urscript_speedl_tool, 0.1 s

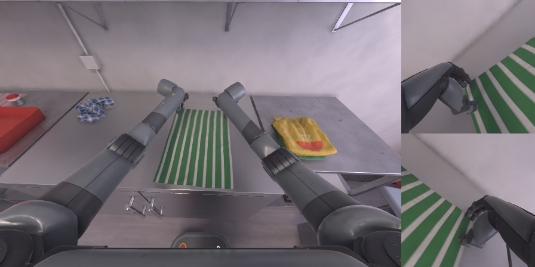R 147 520 628, 1 100 -2, 9 2 100, 47, tips 16 15 124, 26 78 124, 6 79 124, -15 79 121. L -131 521 661, -1 100 -1, -9 -2 -100, 47, tips 17 -15 124, 26 -78 125, 6 -79 125, -15 -79 121. Base. Head 0 49. Camera 554, 0 75 66, 100 0 0

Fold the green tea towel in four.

speedl(in_tool([0.006, 0.006, 0.029, 0.00, 0.00, 0.00]), a=5) # right
rq_move(129) # right
set_thumb([0.000, 0.000, 0.000]) # right
set_index([0.000, 0.000, 0.000]) # right
set_middle([0.000, 0.000, 0.000]) # right
set_ring([0.000, 0.000, 0.000]) # right
speedl(in_tool([0.010, 0.003, 0.027, 0.00, 0.00, 0.00]), a=5) # left
rq_move(130) # left
set_thumb([0.000, 0.000, 0.000]) # left
set_index([0.000, 0.000, 0.000]) # left
set_middle([0.000, 0.000, 0.000]) # left
set_ring([0.000, 0.000, 0.000]) # left
set_base([0.000, 0.000, 0.00])
set_head([0.00, 0.00])
